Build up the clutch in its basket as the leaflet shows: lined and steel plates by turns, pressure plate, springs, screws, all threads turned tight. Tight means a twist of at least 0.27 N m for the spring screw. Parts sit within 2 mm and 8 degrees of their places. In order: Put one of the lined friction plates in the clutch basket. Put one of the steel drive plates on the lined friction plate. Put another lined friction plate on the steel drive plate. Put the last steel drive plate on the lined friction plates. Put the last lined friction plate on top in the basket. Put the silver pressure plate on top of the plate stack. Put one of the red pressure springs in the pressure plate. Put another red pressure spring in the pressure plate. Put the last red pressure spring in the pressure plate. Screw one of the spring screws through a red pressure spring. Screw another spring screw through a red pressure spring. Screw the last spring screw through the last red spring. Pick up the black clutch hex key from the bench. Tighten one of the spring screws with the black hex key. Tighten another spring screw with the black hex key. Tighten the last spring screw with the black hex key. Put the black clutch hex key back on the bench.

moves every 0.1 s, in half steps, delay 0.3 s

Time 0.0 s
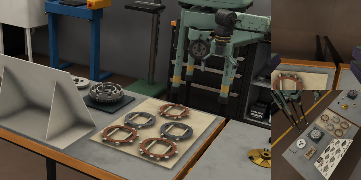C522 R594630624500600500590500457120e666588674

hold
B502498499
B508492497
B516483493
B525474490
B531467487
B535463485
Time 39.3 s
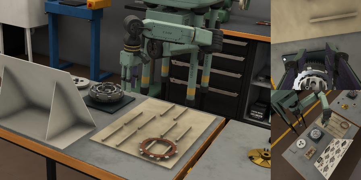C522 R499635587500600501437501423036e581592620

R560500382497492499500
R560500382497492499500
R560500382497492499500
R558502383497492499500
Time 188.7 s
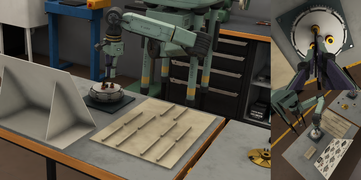C522 R478632612499600503458497591005e566594612

R497502472497588499500e489496497
R492502472498588501500e484502493
R488502472500588500500e484496496
R483500475500588500500e478494495
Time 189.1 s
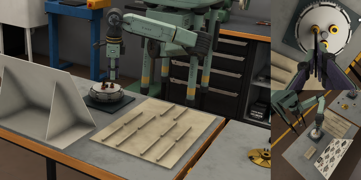C522 R479632606501600503519497598005e566594611

R479500477498588501500e477498493
R478500483498580501500e480488498
R480500486498574501500e482492497
R480500491498564501500e482502494
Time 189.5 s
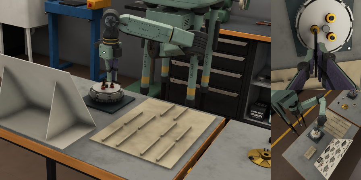C522 R477632601502600504567496574005e563593611

R482500494498554501500
R489500497498532501500
hold
hold
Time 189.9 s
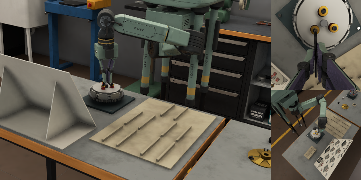C522 R472632599503600502595496531005e557593609

R504500502500486500500
R509500504500470500500
R509498504500474500500
R504496502500488500500
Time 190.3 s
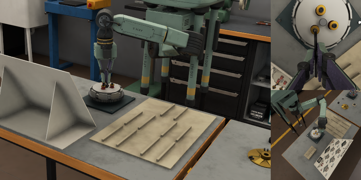C522 R472632599503600501596497527005e557593609

R500486500
R498478504500498500500
R485482518500484500500
R467492538500466500500
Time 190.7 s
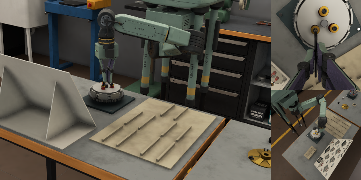C522 R473631599503600501591497541005e559592610

R446498565498444501500
R430500582499428503500
R423500593499418503500e437474500
R423500593499416503500e426494493
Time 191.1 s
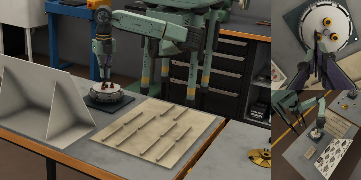C522 R469628604503600502584497554005e556589610

R421502594498418504500e419506490
R418506596496416505500e409510492
R420512595494418509500e406512496
R421518594490422511500e404508504
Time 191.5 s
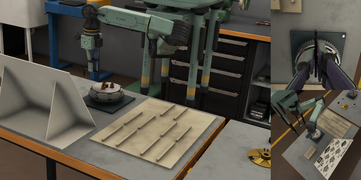C522 R451629625500600501534499594005e539583610

R425524592485426514500e398508513
R422528591480428514500e386504524
R423532589478430513500e377496539
R424532588476430510500e365496558
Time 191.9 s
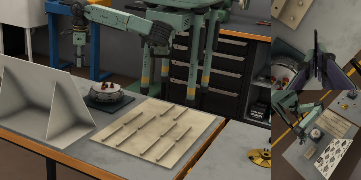C522 R437631642496600494486505599005e524584610

R425534589474430507500e361490579
R425534589474430504500e360486601
R429534587473432502500e368492615
R436534580475436501500
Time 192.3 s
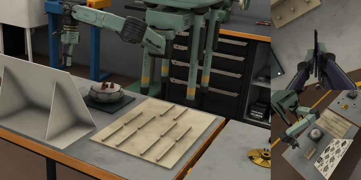C522 R422638660497597476441517579005e499584618

R452538559481452500500
R467540538488468500500e445516564
R484546517496484500500e472514531
R494548506
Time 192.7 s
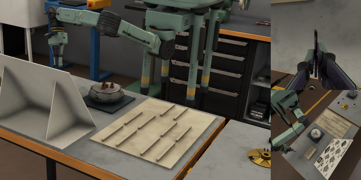C522 R407646679513591460412529537005e468585645

R500542500
R502528499500500500510
R502514499500500500506
R500504500
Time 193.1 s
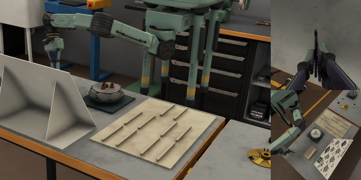C522 R405655681516590459409529530005e464588648

hold
R500500500503500501500
R496504498518502506500
R492508495532506511500
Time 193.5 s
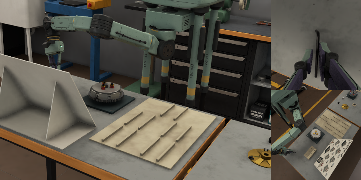C522 R405657681516590459409529530012e463589648

R496512493541506513500
R499510494541506513500
R500506496527504510500
hold
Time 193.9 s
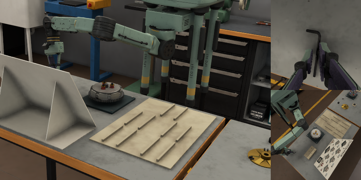C522 R404658681510595472409520535012e466590643

R499502503503500501500
hold
R502496499500500500538
R502474499500500500500
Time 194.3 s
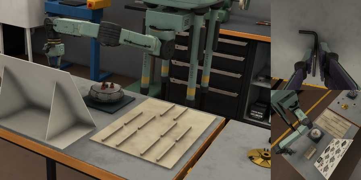C522 R404659680505599487409509540012e473593633

R500448500503500501500
R498420501511500503500
R500406500518500506500
R500414500518500506500
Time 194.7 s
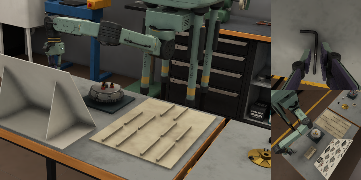C522 R404656680505599487409509540022e473592633

R498434501513500506500
R498464501507500503500
R500486500
hold
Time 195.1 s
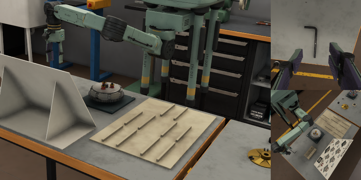C522 R404637680500600499409500540050e479586631

hold
hold
hold
hold
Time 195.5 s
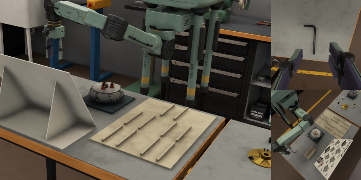C522 R404635680500600500409500541050e479585631

hold
hold
hold
hold
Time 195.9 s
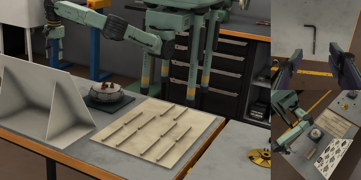C522 R404635680500600500409500541050e479585631

hold
hold
hold
hold
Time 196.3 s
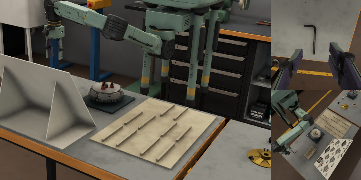C522 R404635680500600500409500541050e479585631

done
